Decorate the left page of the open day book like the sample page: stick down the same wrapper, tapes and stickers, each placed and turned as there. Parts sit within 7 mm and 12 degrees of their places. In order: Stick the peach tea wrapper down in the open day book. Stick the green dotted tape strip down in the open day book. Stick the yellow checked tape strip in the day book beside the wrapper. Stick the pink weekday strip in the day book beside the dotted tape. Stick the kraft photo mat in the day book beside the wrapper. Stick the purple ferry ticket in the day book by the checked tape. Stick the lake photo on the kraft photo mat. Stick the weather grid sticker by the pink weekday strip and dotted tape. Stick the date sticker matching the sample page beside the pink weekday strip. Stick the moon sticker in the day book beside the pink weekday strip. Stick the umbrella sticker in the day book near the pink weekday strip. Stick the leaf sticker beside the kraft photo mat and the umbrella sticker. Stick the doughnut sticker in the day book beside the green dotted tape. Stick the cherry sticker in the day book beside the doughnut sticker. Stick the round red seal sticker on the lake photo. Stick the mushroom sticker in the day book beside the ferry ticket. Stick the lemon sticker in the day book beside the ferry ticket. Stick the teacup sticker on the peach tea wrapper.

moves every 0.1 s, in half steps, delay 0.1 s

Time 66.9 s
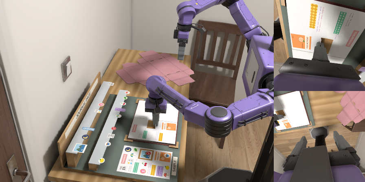C533 R558660578500600500518500598094e622601633 L527721515508600498402508518000e574661450

L498510499
L498510499500500500500
L498510499500500500510
L498508499500500500508
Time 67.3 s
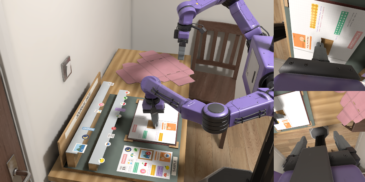C533 R559660578500600500518500598094e622601633 L527721515515599497403516518000e572661453

hold
hold
L496508499
L496500499
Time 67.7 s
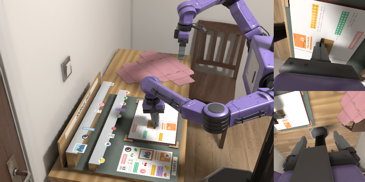C533 R559660578500600500518500598094e622601633 L527721515516599497403517518005e572661453

L496492499
L498486499500500506500
L504482499501500511510
L515486498502500513500
